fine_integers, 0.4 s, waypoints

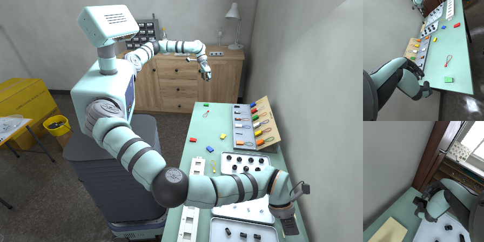R 626 -534 70, 36 -8 -93, -16 -99 2, 6, tips 14 25 91, 15 50 92, 5 36 57. L 503 357 162, 0 0 -100, -50 87 0, 7, tips 14 -25 91, 15 -54 92, 5 -36 62. Base. Camera 326 -705 688, 0 79 -62, 100 -5 -6
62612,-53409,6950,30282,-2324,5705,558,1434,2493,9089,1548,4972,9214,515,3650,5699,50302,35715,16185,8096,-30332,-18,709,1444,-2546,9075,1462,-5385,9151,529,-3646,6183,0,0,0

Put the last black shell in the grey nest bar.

59401,-39517,7751,30897,3868,5829,0,1458,2814,8992,1601,4612,9051,511,3650,5744,50331,35724,16149,8099,-30331,-22,707,1450,-2505,9002,1437,-5384,9141,525,-3656,6108,-1,12,3
